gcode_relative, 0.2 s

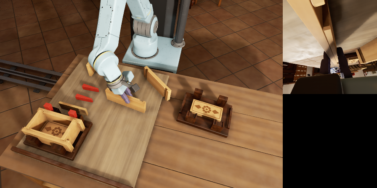R 549 52 69, 6 41 -91, -99 17 1, 15. Camera 987 227 689, -60 -16 -78, -26 97 0

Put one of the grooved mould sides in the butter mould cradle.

G91 G1 X-0.3 Y0.0 Z9.8 A0.0 B0.0 C0.0 S0.0
